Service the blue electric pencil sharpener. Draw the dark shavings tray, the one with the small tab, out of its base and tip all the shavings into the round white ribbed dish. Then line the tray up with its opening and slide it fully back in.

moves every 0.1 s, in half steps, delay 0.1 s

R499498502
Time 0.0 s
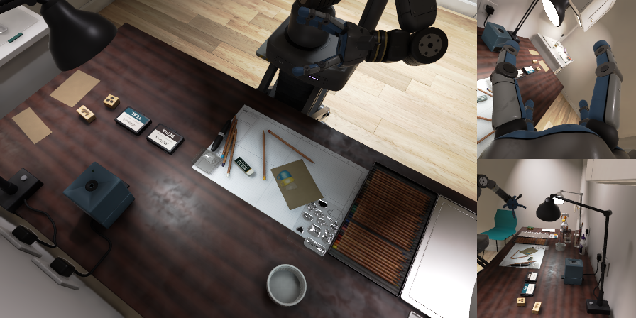C561 R530611380401509514514498599126t500427623i572500623m500572623r428500623e567572427

R499504502
R498518503e501518498
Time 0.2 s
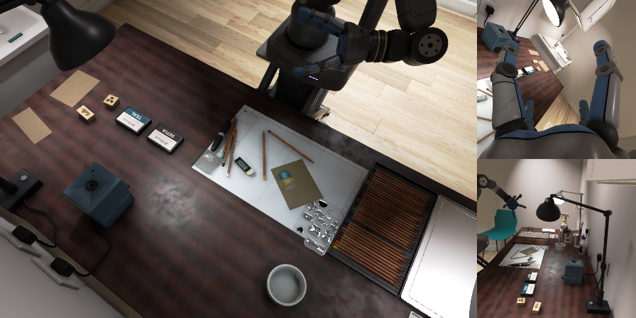C561 R530611379401509514514498599126t500427623i572500623m500572623r428500623e567573427

R500534504e500534500
R501542503e500544500
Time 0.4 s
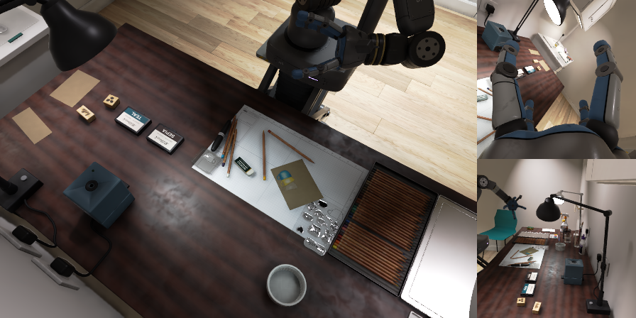C561 R530614380401509514514498599126t500427623i572500623m500572623r428500623e568574427

R499534502e499542502
R499522502e498532503
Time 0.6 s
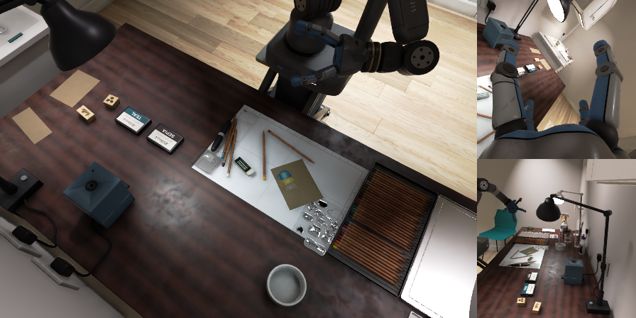C561 R530619379401509514514498599126t500427623i572500623m500572623r428500623e568578427

hold
hold
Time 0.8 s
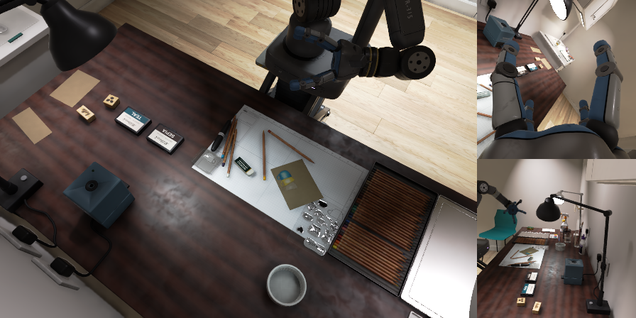C561 R530621379401509514514498599126t500427623i572500623m500572623r428500623e567582427

hold
hold
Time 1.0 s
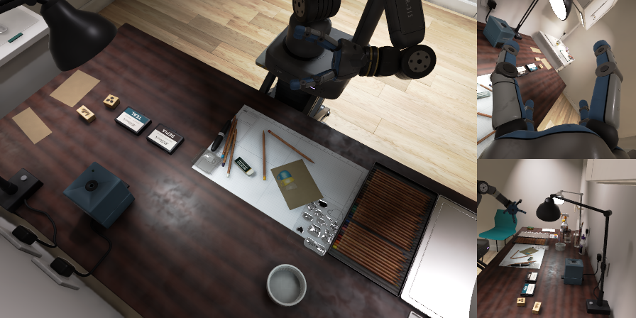C561 R530621379401509514514498599126t500427623i572500623m500572623r428500623e567583427

hold
R494504501499500497500t500508500i491500500m500491500r509500500
R488508500496500495500t500512500i488500500m500488500r512500500
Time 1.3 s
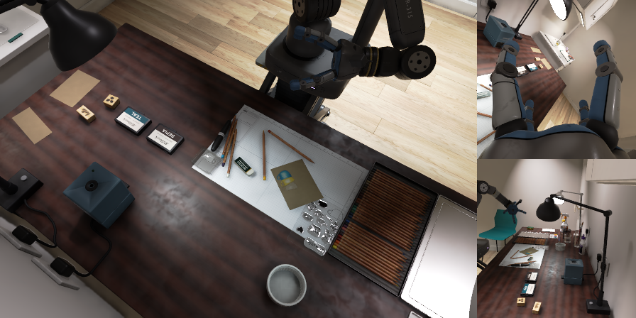C561 R530621379401509514514498599126t500427623i572500623m500572623r428500623e567582427

R482516495494498491500t500511500i489500500m500489500r511500500
R473524490492498486500t500509499i490500499m500490499r510500499
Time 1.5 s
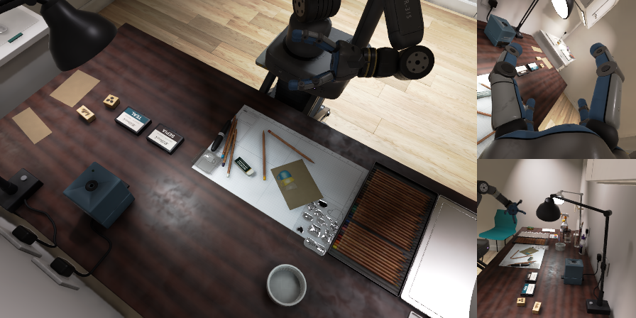C561 R529622379402511514514499599117t500434624i565500624m500565624r435500624e567582427

R462536485490498479500t500506500i490500500m500490500r510500500
R452546482486498474500t500505500i489500500m500489500r511500500
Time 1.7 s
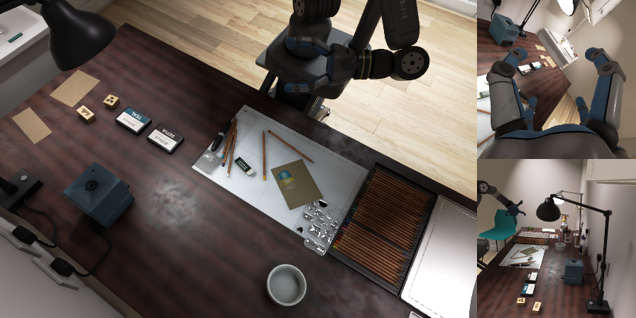C561 R526625378402516513513501599106t500440623i559500624m500559624r441500624e566582427

R445554479480498471500t500505500i488500500m500488500r512500500
R440562476478500467500t500507500i489500500m500489500r511500500
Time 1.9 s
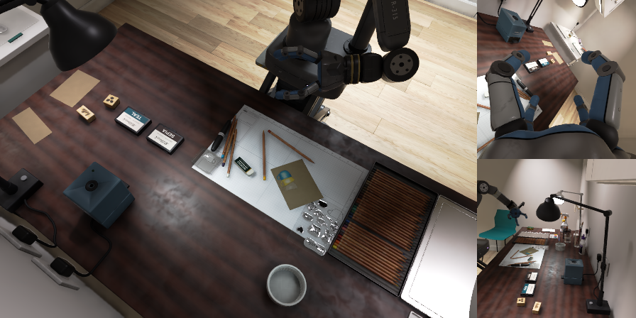C561 R522630375404526511513505599096t500444623i553500623m500553623r447500623e564582427

R436566474475502465500t500508500i489500500m500489500r511500500
R435568475470502465500t500508500i488500500m500488500r512500500
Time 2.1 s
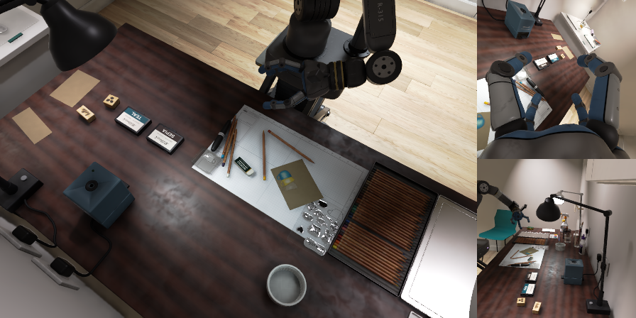C561 R515637373408537508513511598086t500447623i546500623m500546623r454500623e561582426

R434566477469504466500t500508500i488500500m500488500r512500500
R435564480469506466500t500508500i488500500m500488500r512500500
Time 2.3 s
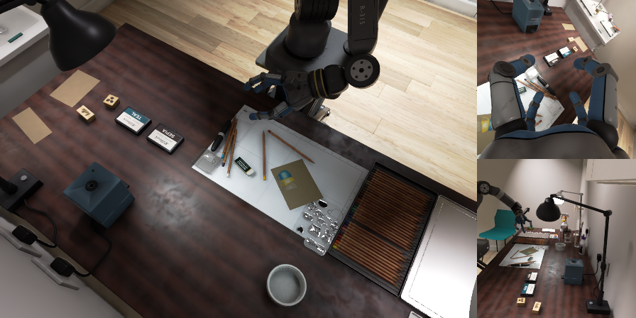C561 R510643370412547506516517597078t500451623i542500623m500542623r458500623e557583425

R436562478467508467500t500511500i488500500m500488500r512500500
R436562478464510470500t500512500i494500500m500494500r506500500
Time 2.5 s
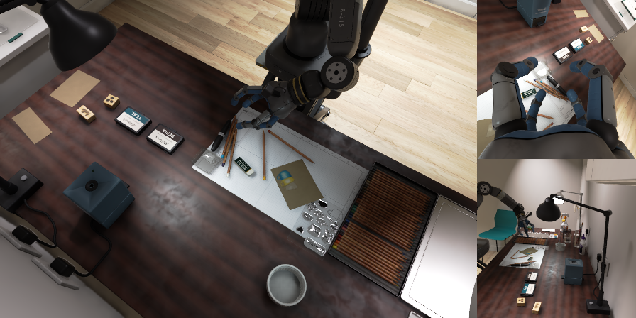C561 R501652367420560501522528594063t500457623i533500624m500533624r467500624e553583424

R436558481463510472500t500512500i495500500m500495500r505500500
R435554483463510472500t500507500i498500499m500498499r502500499
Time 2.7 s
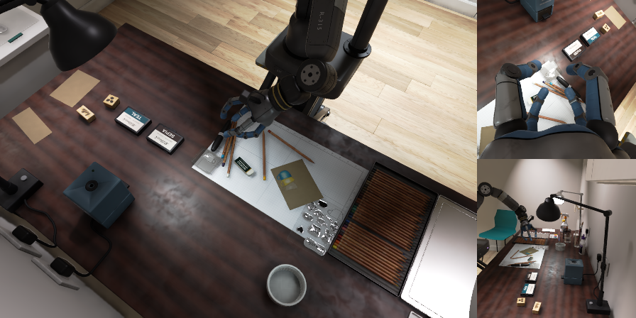C561 R494660364427569495529536589050t500464623i528500624m500528624r472500624e548585423

R434548484462512474500t500508498i485500495m500485495r515500495
R434546484461514475500t500505500i498500500m500498500r502500500
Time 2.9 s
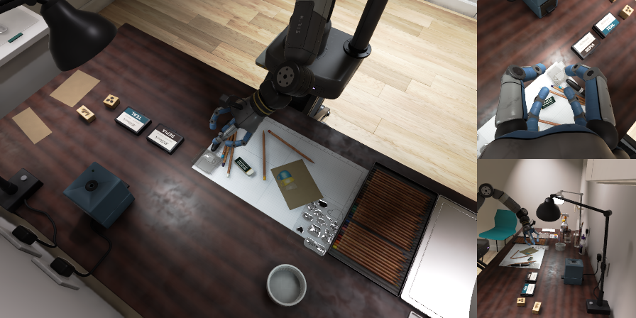C561 R488666361435575488536544582043t500470623i526500623m500526623r474500623e543586422

R433540486460514477500t500510496i487500495m500487495r513500495
R432536488459512479500t500501501i505500502m500505502r495500502
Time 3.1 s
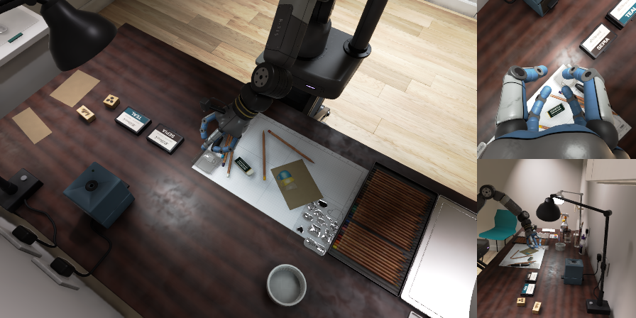C561 R480671359441579481545552573032t500474622i519500621m500519621r481500621e538588421

R431532489457514482500
R430530491457514482500t500497502i508500503m500508503
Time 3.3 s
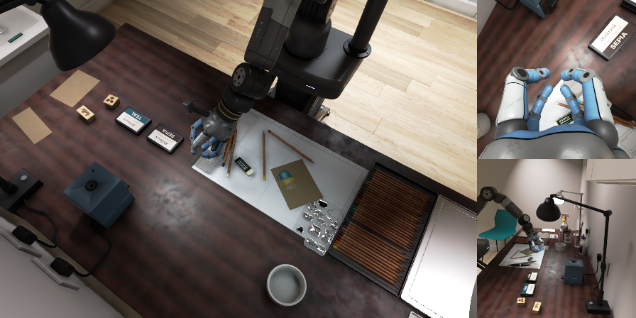C561 R473676357447580472553558562025t500478621i517500620m500517620r483500620e532591421

R428528494456514484500
R427526496455514486500r498500500
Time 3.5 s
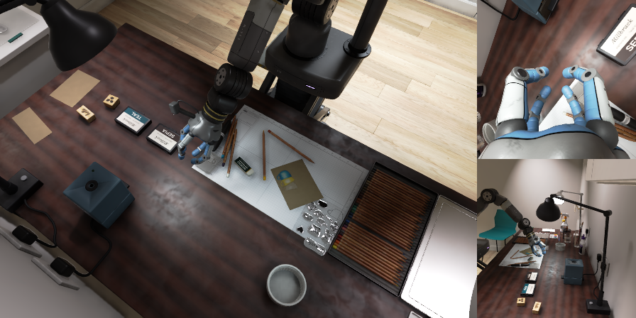C561 R466679356450578462560563550034t500475623i523500623m500523623r477500623e527594421

R427524499456514487500i501500500m500501500
R425524502457514489500r499500500
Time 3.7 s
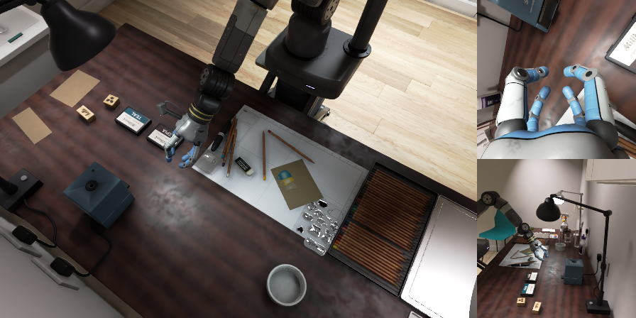C561 R458682355452574452566566536035t500475623i524500623m500524623r476500623e521597421

R429522504459512490500
R434522508462512493500
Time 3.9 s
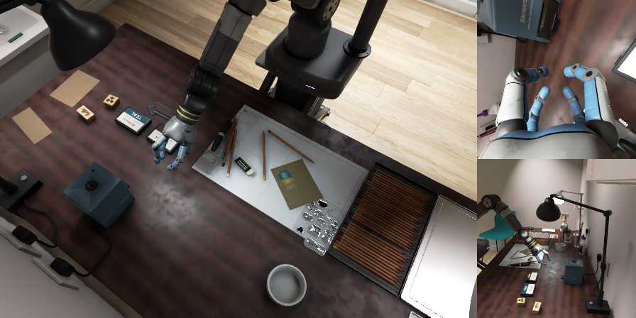C561 R450685355453568443571567522036t500475623i525500623m500525623r476500623e515602422

R442522509465510495500
R449520510469510497500
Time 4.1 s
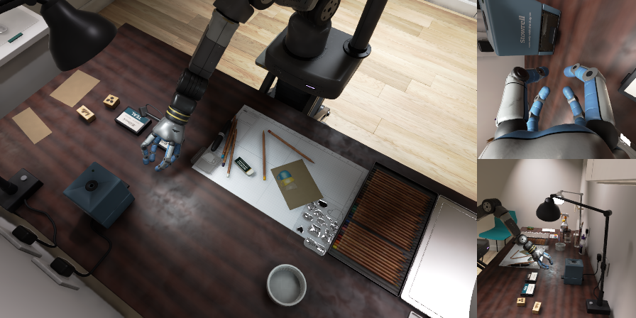C561 R443687356453561436574567509036t500475623i525500623m500525623r475500623e509607423

R458518511473508497500
R465518511478506498500
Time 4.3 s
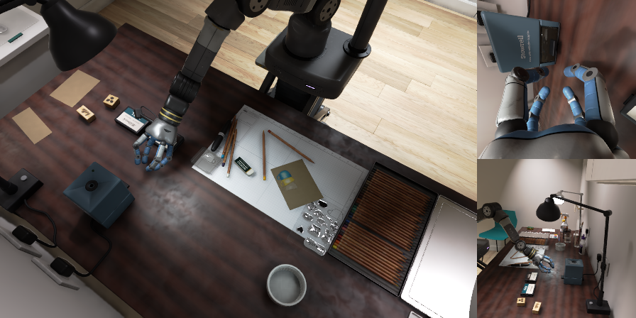C561 R437690356451554431575566498036t500475623i525500623m500525623r475500623e505613424

R472516511483504501500
R479512508486504500500
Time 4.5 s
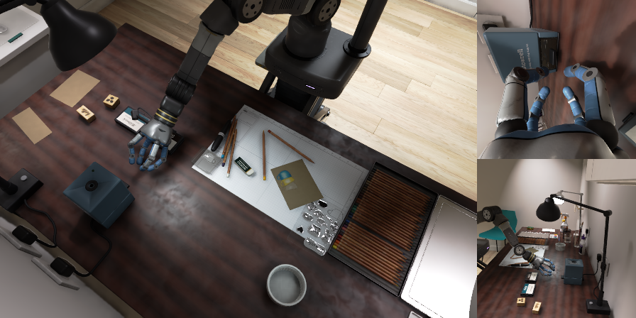C561 R433692357450548428576565491036t500475623i525500623m500525623r475500623e502617425

R487508506490504501500
R492506505496502500500
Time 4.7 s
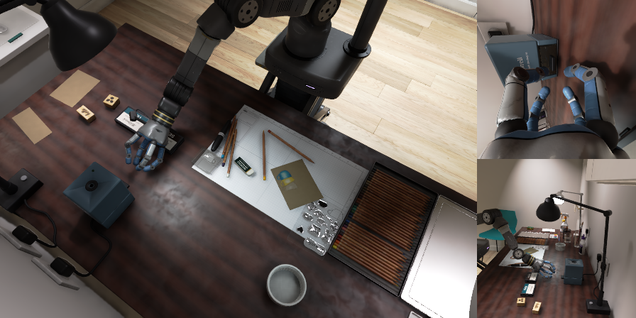C561 R430693358449544426575564487036t500475623i525500623m500525623r475500623e500621425

hold
hold
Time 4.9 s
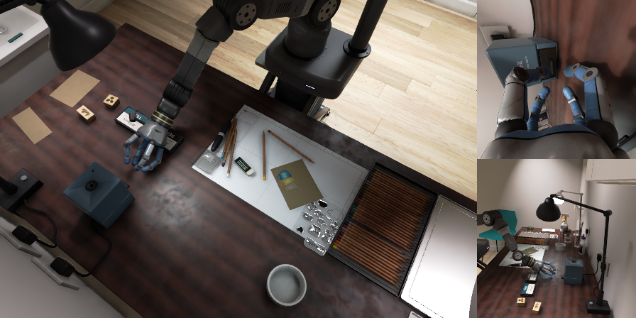C561 R429694358449543425575564485036t500475623i525500623m500525623r475500623e500622425

hold
hold
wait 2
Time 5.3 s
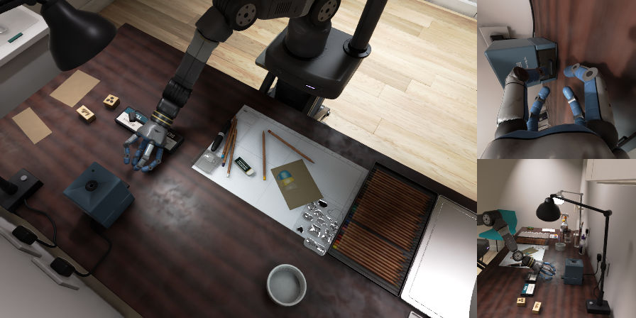C561 R429694358449543425575564485036t500475623i525500623m500525623r475500623e500622425

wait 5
R501496503
hold
hold
hold
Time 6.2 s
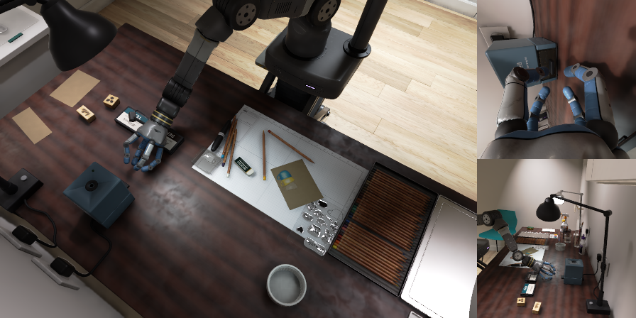C561 R429694359449543426575564485036t500475623i525500623m500525623r475500623e500622426

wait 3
R502496501
hold
R500498500t500505500i495500500m500495500r505500500
R498502496
R493504489499498502500t500505500i495500500m500495500
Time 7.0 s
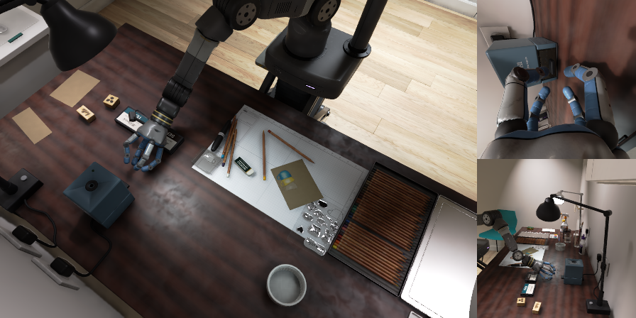C561 R429694358449543426575564485035t500476623i524500623m500524623r476500623e500622425

R488508478t500503499i496500499m500496499r504500499
R487512473t500506497i491500496m500491496r509500496
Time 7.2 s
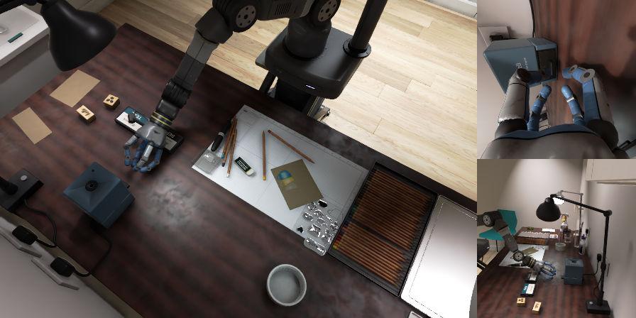C561 R428695357449542425575564485027t500480623i521500623m500521623r479500623e499624425

R487512473498498499500t500502499i497500499m500497499r502500499
R486508474t500504499i494500498m500494498r505500498
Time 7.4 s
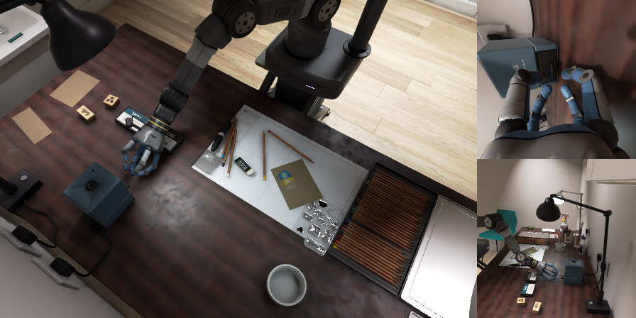C561 R427696354449542425575564486022t500482622i518500622m500518622r482500622e499627424

R486504477t500505498i492500497m500492497r507500497
R488500481t500498502i503500502m500503502r497500502
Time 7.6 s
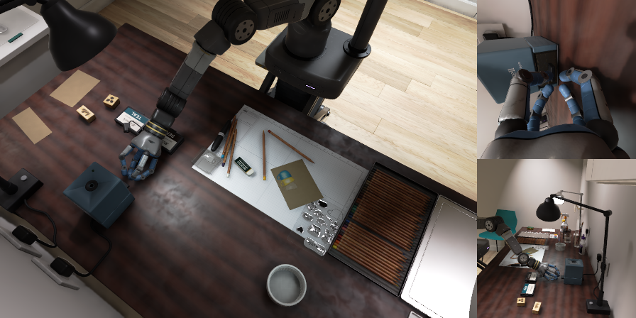C561 R425697352450542424576564486018t500484621i515500621m500515621r484500621e499632423

R489498484t500496502
R491498487498500503500
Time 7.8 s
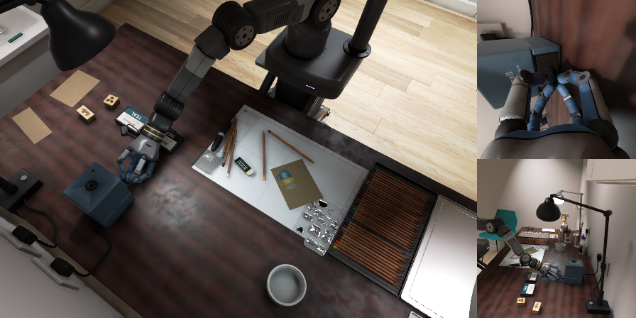C561 R424698349450542424576564486012t500486621i512500620m500512620r488500620e499635422

R494498491492500505500i504500501m500504501
R495498492490500505500
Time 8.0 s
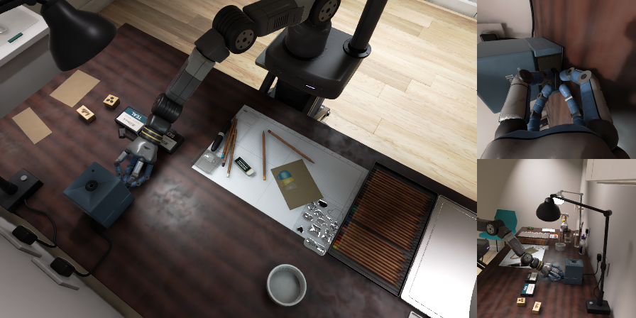C561 R423698347450542424575564486020t500483623i516500623m500516623r483500622e499637421

R496498495492500505500
hold
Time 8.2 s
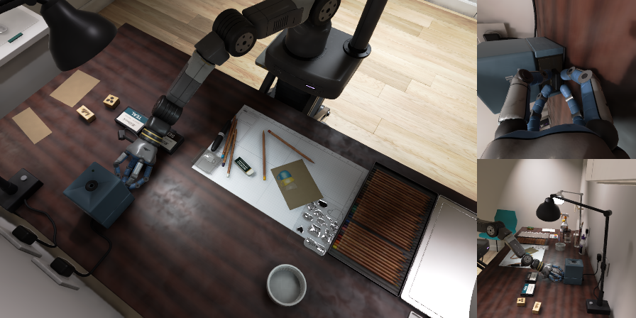C561 R422698346449538422574565483023t500482623i518500623m500518623r482500623e499639421

R500498500499500502500
Rt500498501i502500501
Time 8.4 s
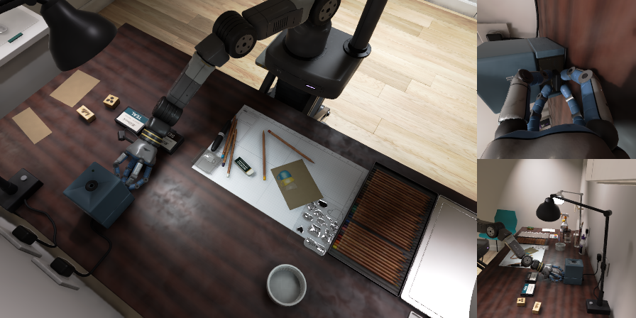C561 R422698346449536422573566482023t500482623i518500623m500519623r482500623e499640421

hold
hold
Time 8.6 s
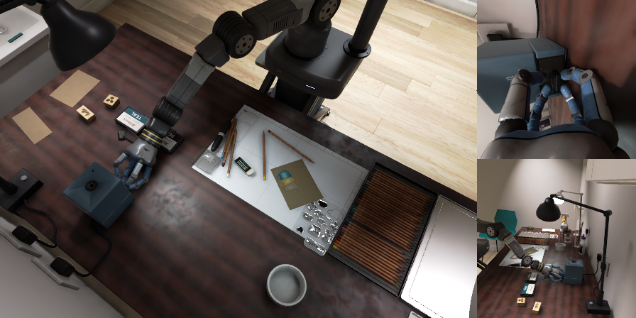C561 R422698346449536422573566482023t500483623i518500623m500519623r482500623e499640421

Rt500504500i496500500m500495500r505500500
hold
Ri495500500
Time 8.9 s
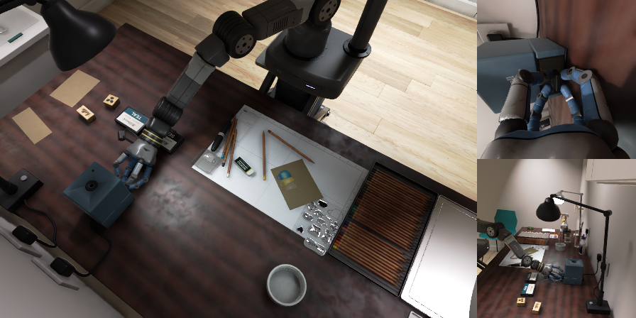C561 R422698346449536422573566482020t500484623i517500623m500518623r483500623e499640421

Rt500504501i495500500m500494500r505500500
Rt500499501i500500499m500500499r505500500
Rt500500499i497500499m500497499r502500499
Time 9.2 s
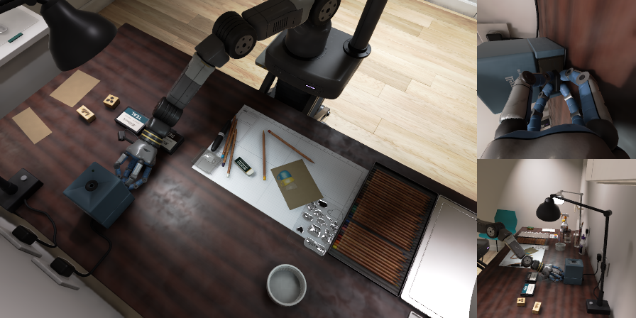C561 R422698346449536422573566482016t500486623i515500624m500516624r486500623e499641421

Rt500503497i491500495m500491495r507500496
Rt500507496i486500493m500486493r511500493
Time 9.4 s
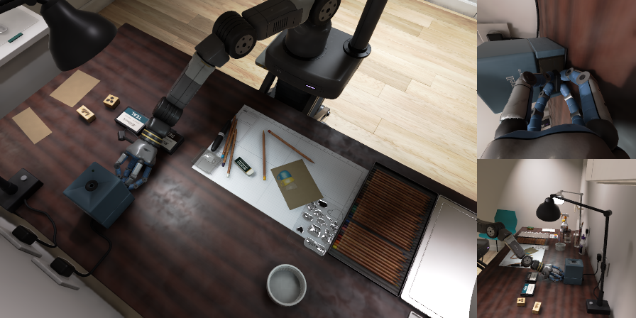C561 R422698346449536422573566482016t500486623i515500624m500516624r487500624e499640421

Rt500506498i489500495m500489495r509500495
Rt500504498i491500496r510500495
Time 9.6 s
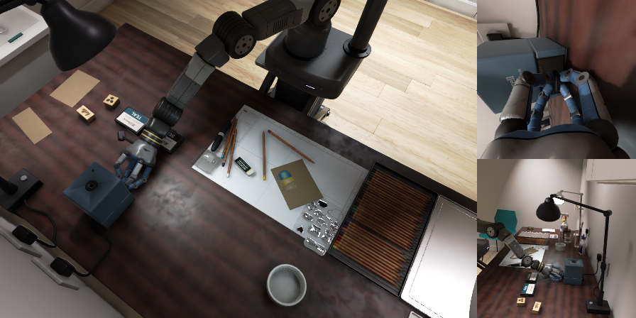C561 R422698346449536422573566482013t500487622i514500623m500514623r486500623e499640421

hold
hold
R502498504
